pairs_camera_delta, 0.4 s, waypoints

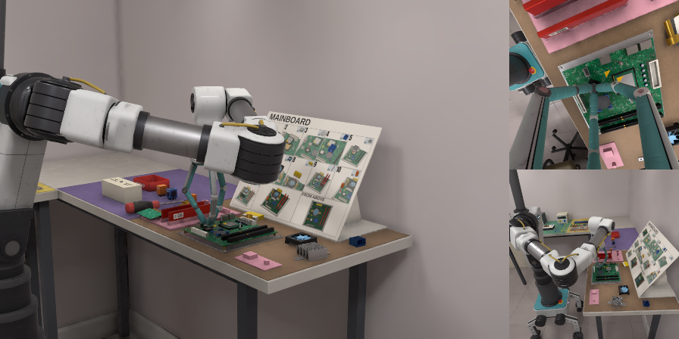R -114 125 1648, -1 98 21, 98 4 -17, 7, tips 0 -11 199, 9 5 198, -8 4 198. Base. Camera 510, 0 -98 -21

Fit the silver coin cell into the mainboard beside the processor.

position x=+0 y=+5 z=+2 rotation rx=+0.0 ry=-0.3 rz=-0.3 grip=-7 thumb thumb_x=+0 thumb_y=+5 thumb_z=-2 index index_x=-8 index_y=-5 index_z=-3 middle middle_x=+8 middle_y=-5 middle_z=-3 | base forward=+0 left=+0 turn_left=+0.0
